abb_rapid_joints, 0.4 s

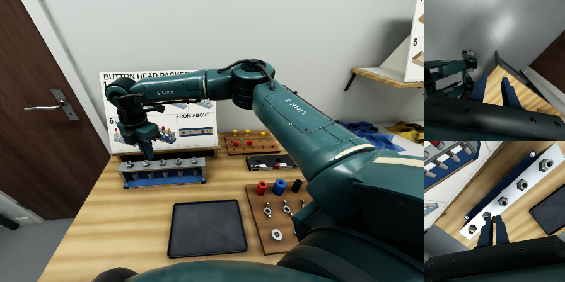R joints 100 15 -101 75 -79 85 -66, 525 -49 142, 0 -3 -100, -82 -57 1, 7. L joints 143 77 -123 125 -71 99 -44, 330 330 238, 1 1 -100, 100 0 1, 29. Torso joints 375. Base. Head -30 39. Camera 103 -43 494, 67 -39 -63, -51 -86 0
T_ROB_R: MoveAbsJ [99.7,14.6,-101.4,74.6,-79.5,85.1,-66.2], vmax, fine, tool0;
T_ROB_R: g_MoveTo 7.5;
T_ROB_L: MoveAbsJ [142.9,77.1,-123.4,125.0,-71.1,99.2,-44.2], vmax, fine, tool0;
T_ROB_L: g_MoveTo 29.4;
Set_torso [375.0];
Set_base [0.0,0.0,0.0];
Set_head [-30.4,38.9];

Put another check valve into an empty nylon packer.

T_ROB_R: MoveAbsJ [99.7,10.7,-101.8,69.4,-78.8,84.8,-67.6], vmax, fine, tool0;
T_ROB_R: g_MoveTo 6.2;
T_ROB_L: MoveAbsJ [143.1,77.1,-123.2,124.8,-70.8,99.5,-44.2], vmax, fine, tool0;
Set_torso [373.0];
